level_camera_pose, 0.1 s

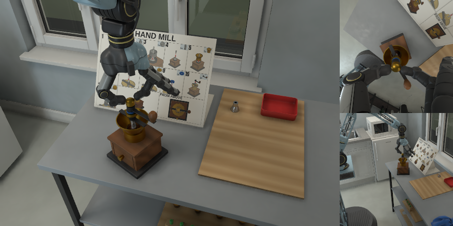R -124 543 675, 0 100 0, 92 0 38, 22, tips 0 -24 158, 30 119 162, 0 21 160, -30 122 160. Base. Camera 769, -2 66 75, 100 3 0
R469636419500600500592500538022t500500500i500500500m500500500r500500500 B500500500

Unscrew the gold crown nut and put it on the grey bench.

R469636419500600500600500496012t500505500i500505495m500495500r500504496
